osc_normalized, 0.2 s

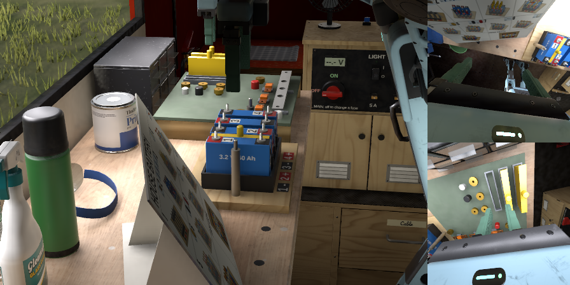R 568 -477 185, 0 1 -100, 0 -100 -1, 29. L 375 339 345, 0 0 -100, 0 -100 0, 110. Base. Camera 228 1389 669, 16 -91 -39, -99 -17 -2

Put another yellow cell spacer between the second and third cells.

[0.035, -0.121, -0.031, 0.000, 0.000, 0.000, 0.48, 0.000, 0.000, 0.000, 0.000, 0.000, 0.000, -1.00, 0.000, 0.000, 0.000]
